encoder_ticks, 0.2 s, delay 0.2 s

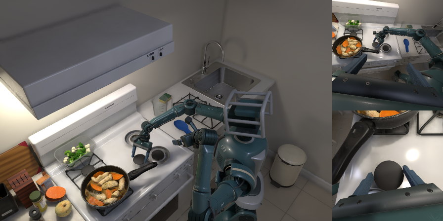R joints 91 13 -103 57 -61 53 -41, 614 15 970, 14 52 -84, 97 -25 1, 82. L joints 128 59 -55 112 -56 95 26, 300 176 1392, 49 -55 -68, -74 -67 0, 110. Torso joints 418. Base. Camera 168 1015 2270, 20 -74 -65, -97 -24 -1
3088,2198,872,2699,1354,2656,1580,82,3508,2725,1421,3317,1412,3124,2346,110,418,0,0,2048

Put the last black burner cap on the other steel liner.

3124,2279,832,2730,1316,2605,1742,73,3509,2725,1421,3317,1412,3124,2347,110,418,0,0,2048
